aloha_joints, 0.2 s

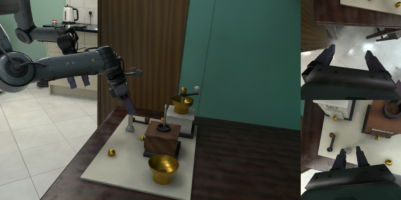R joints 28 18 -41 87 -50 -68 -94, 551 -88 869, 43 4 -90, 9 -100 0, 33. L joints -15 35 -16 129 -61 -53 -106, 315 150 885, 34 -33 -88, -45 -88 15, 94. Torso joints 507. Camera 508 -1046 1281, 11 93 -36, 99 -9 8
[-0.258, 0.617, -0.286, 2.250, -1.061, -0.925, -1.853, 1.00, 0.490, 0.311, -0.715, 1.516, -0.876, -1.187, -1.645, 0.35, 0.507]

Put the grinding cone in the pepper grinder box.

[-0.259, 0.617, -0.287, 2.251, -1.062, -0.925, -1.851, 1.00, 0.515, 0.294, -0.747, 1.494, -0.883, -1.150, -1.691, 0.35, 0.507]
